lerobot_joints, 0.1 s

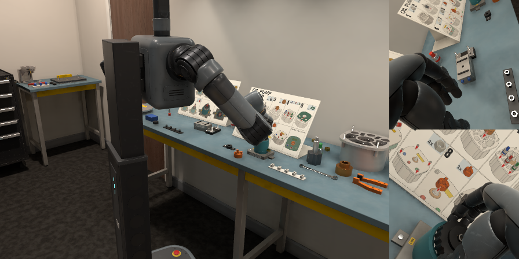R joints 31 34 -60 106 14 -67 56, 541 -17 923, 0 1 -100, 96 29 0, 46, tips 16 16 123, 26 76 125, 6 80 124, -14 43 56. L joints -38 60 47 99 105 -86 -66, 295 596 1038, 0 0 -100, -70 71 1, 32, tips 16 -23 124, 26 -70 125, 6 -71 125, -13 -40 66. Torso joints 766. Base. Camera -370 -1119 1443, 42 84 -34, 90 -44 1
{"right_j1.pos": 31.3, "right_j2.pos": 34.0, "right_j3.pos": -59.5, "right_j4.pos": 106.4, "right_j5.pos": 14.0, "right_j6.pos": -67.0, "right_j7.pos": 55.6, "right_grip.pos": 48, "right_thumb_x.pos": 16.4, "right_thumb_y.pos": 15.5, "right_thumb_z.pos": 123.3, "right_index_x.pos": 26.2, "right_index_y.pos": 76.4, "right_index_z.pos": 124.7, "right_middle_x.pos": 5.6, "right_middle_y.pos": 80.2, "right_middle_z.pos": 124.2, "right_ring_x.pos": -13.6, "right_ring_y.pos": 42.9, "right_ring_z.pos": 56.2, "left_j1.pos": -38.5, "left_j2.pos": 59.8, "left_j3.pos": 47.0, "left_j4.pos": 99.4, "left_j5.pos": 104.5, "left_j6.pos": -85.8, "left_j7.pos": -66.4, "left_grip.pos": 33, "left_thumb_x.pos": 16.4, "left_thumb_y.pos": -22.5, "left_thumb_z.pos": 124.0, "left_index_x.pos": 25.6, "left_index_y.pos": -70.4, "left_index_z.pos": 125.0, "left_middle_x.pos": 5.6, "left_middle_y.pos": -70.8, "left_middle_z.pos": 125.0, "left_ring_x.pos": -13.1, "left_ring_y.pos": -40.4, "left_ring_z.pos": 66.4, "t1.pos": 765.8, "forward.pos": 0.0, "left.pos": 0.0, "turn_left.pos": 0.0}

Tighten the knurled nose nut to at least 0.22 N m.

{"right_j1.pos": 30.8, "right_j2.pos": 33.8, "right_j3.pos": -59.2, "right_j4.pos": 106.4, "right_j5.pos": 12.9, "right_j6.pos": -68.1, "right_j7.pos": 57.3, "right_grip.pos": 48, "right_thumb_x.pos": 16.3, "right_thumb_y.pos": 14.5, "right_thumb_z.pos": 123.4, "right_index_x.pos": 26.2, "right_index_y.pos": 77.4, "right_index_z.pos": 124.7, "right_middle_x.pos": 5.6, "right_middle_y.pos": 81.1, "right_middle_z.pos": 124.1, "right_ring_x.pos": -13.5, "right_ring_y.pos": 42.9, "right_ring_z.pos": 56.2, "left_j1.pos": -38.6, "left_j2.pos": 59.7, "left_j3.pos": 47.1, "left_j4.pos": 99.8, "left_j5.pos": 104.5, "left_j6.pos": -85.8, "left_j7.pos": -66.2, "left_grip.pos": 33, "left_thumb_x.pos": 16.3, "left_thumb_y.pos": -22.6, "left_thumb_z.pos": 124.0, "left_index_x.pos": 26.0, "left_index_y.pos": -70.6, "left_index_z.pos": 124.4, "left_middle_x.pos": 5.6, "left_middle_y.pos": -70.1, "left_middle_z.pos": 124.4, "left_ring_x.pos": -13.2, "left_ring_y.pos": -40.4, "left_ring_z.pos": 66.5, "t1.pos": 765.9, "forward.pos": 0.0, "left.pos": 0.0, "turn_left.pos": 0.0}
